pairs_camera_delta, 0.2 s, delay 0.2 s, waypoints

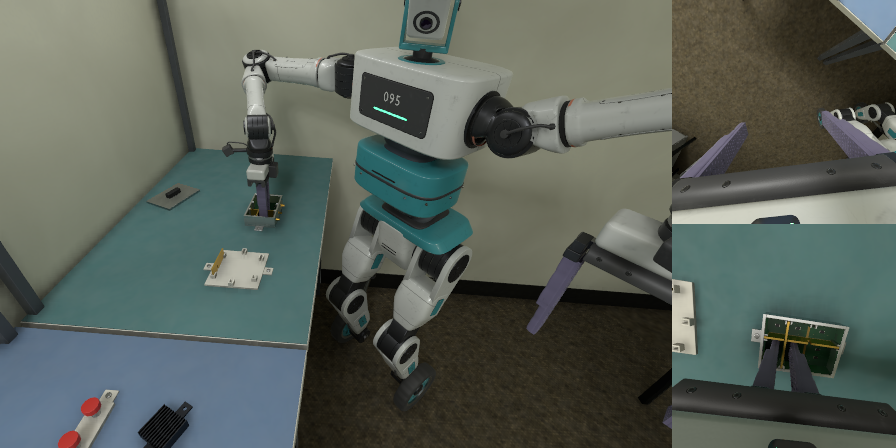R -215 -40 1014, -6 81 59, 5 -58 81, 18. L 295 154 375, -6 81 59, -64 -48 60, 128. Base. Camera 608, 6 -81 -59

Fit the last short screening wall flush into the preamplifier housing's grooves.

R: position x=+1 y=-8 z=-6 rotation rx=-0.1 ry=+0.3 rz=+0.3 | L: position x=+0 y=+0 z=+0 | base forward=+0 left=+0 turn_left=+0.0
